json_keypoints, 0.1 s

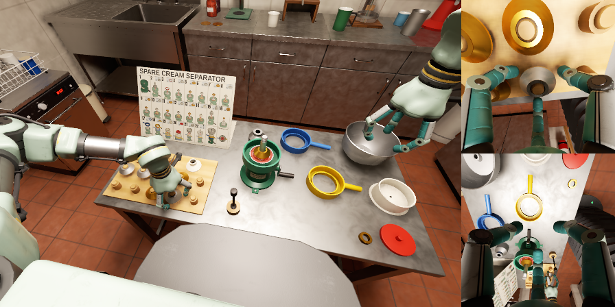R 503 -299 1070, 0 0 -100, -89 45 0, 54, tips 0 -35 147, 30 17 147, -30 17 146. L 381 274 791, 0 0 -100, 36 -93 0, 67, tips 0 41 147, 36 -21 147, -36 -21 147. Base. Head 11 50. Camera 101 14 1411, 63 12 -77, 19 -98 0
{"right": {"points": [502.6, -299.4, 1189.7, 535.8, -315.7, 1069.8, 470.0, -282.6, 1069.7], "thumb": [0.0, -34.6, 146.6], "index": [30.3, 17.3, 146.7], "middle": [-30.3, 17.3, 146.4]}, "left": {"points": [381.1, 274.5, 911.1, 396.5, 233.6, 791.2, 365.2, 314.4, 790.9], "thumb": [0.0, 41.4, 146.9], "index": [35.6, -20.6, 146.8], "middle": [-35.7, -21.1, 147.1]}, "base": [0.0, 0.0, 0.000], "head": [0.187, 0.874]}

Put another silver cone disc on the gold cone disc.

{"right": {"points": [502.8, -299.4, 1189.6, 536.0, -315.8, 1069.7, 470.1, -282.6, 1069.6], "thumb": [0.0, -34.7, 146.6], "index": [30.4, 17.4, 146.6], "middle": [-30.4, 17.4, 146.3]}, "left": {"points": [381.0, 274.6, 911.2, 394.5, 238.8, 791.3, 367.1, 309.3, 791.0], "thumb": [0.0, 35.4, 146.9], "index": [31.6, -17.6, 146.8], "middle": [-30.7, -18.1, 147.1]}, "base": [0.0, -0.1, 0.000]}
